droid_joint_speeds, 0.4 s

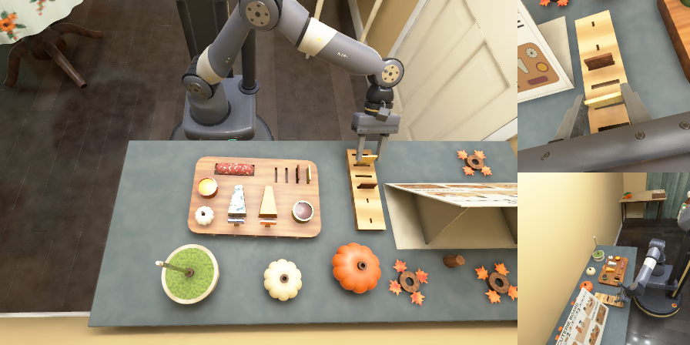R joints -71 39 65 -42 67 84, 377 498 78, 66 0 -75, 1 -100 1, 46. Torso joints 256. Base. Camera 724 166 734, -41 3 -91, 1 100 2

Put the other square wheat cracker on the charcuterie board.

[0.17, -0.47, 0.33, 0.19, -0.42, -0.77, 0.59, 0.000, 0.000, 0.000, 0.000]
